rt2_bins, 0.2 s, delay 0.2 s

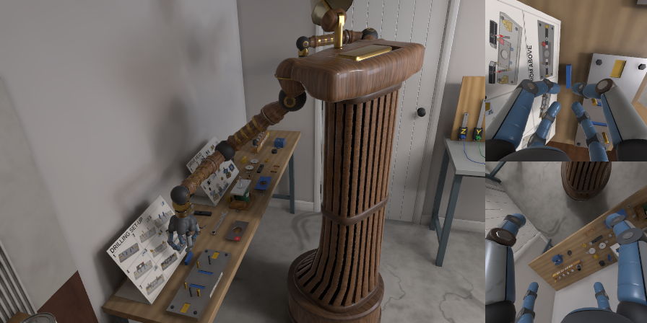R 498 -230 531, 0 0 -100, 71 71 -1, 195, tips 0 -110 179, 109 0 179, 0 109 179, -109 0 179. L 170 857 110, 8 6 -99, -8 -99 -7, 40, tips 0 30 179, 30 0 179, 0 -30 179, -30 0 178. Base. Camera -1094 1319 1195, 74 -49 -46, -58 -81 -8

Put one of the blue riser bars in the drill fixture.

0 128 128 128 128 128 128 0 128 128 128 128 128 128 128 128 128 128 128 128 128 128 109 128 128 128 202 128 128 128 128 128 128 128 128 128 128 128 128 128 128 128
